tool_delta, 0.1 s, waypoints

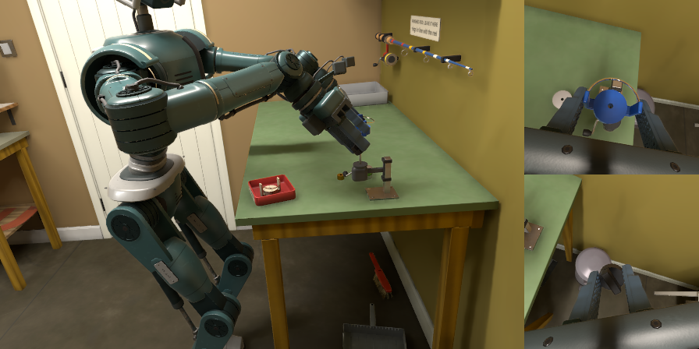R 163 278 723, 66 75 -11, 33 -42 -85, 28. L 223 304 942, 67 74 -5, -8 0 -100, 62. Base. Camera 503, -4 41 91, 99 10 0

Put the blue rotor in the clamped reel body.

R500500500500500500494 L494517497500500499494 B500500500
